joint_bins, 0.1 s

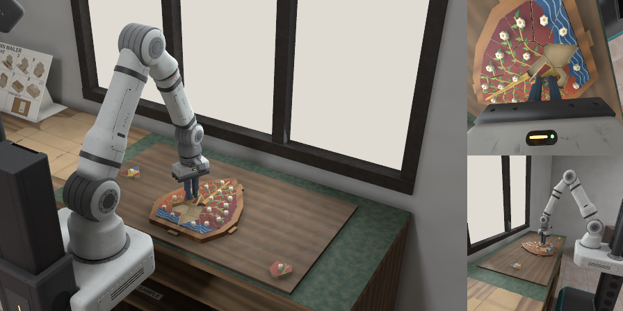R joints 2 29 129 0 22 114, 461 -14 827, 0 0 -100, -90 43 0, 13. Torso joints 476. Base. Camera -787 -958 1849, 74 46 -49, 53 -85 0

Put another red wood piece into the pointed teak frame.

129 130 128 129 126 130 15 128 128 128 128
